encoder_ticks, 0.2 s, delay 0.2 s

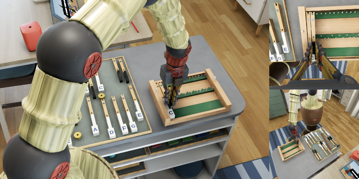R joints 34 36 34 81 2 29 128, 531 -326 787, 0 1 -100, 29 -96 -1, 9. Torso joints 252. Base. Camera -278 -196 1754, 66 1 -75, 2 -100 1
2429,2459,2431,2971,2068,2379,3503,9,252,0,0,2048

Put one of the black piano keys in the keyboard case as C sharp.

2429,2463,2431,2968,2068,2378,3503,24,252,0,0,2048
